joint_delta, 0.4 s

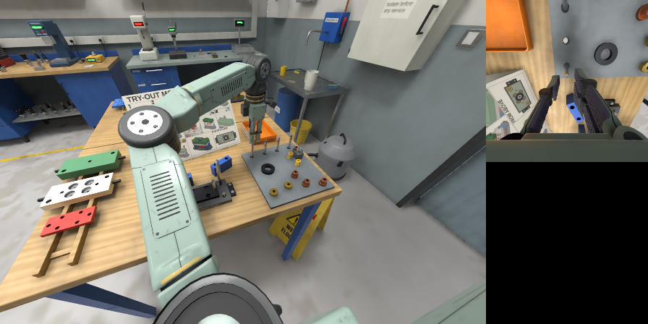R joints -15 111 86 76 70 98 28, 747 -251 123, 0 0 -100, -100 2 0, 26. Torso joints 618. Base. Camera 235 -27 494, 69 -24 -68, -33 -94 0

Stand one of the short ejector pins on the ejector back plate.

R496490507509508488498500 B500500500
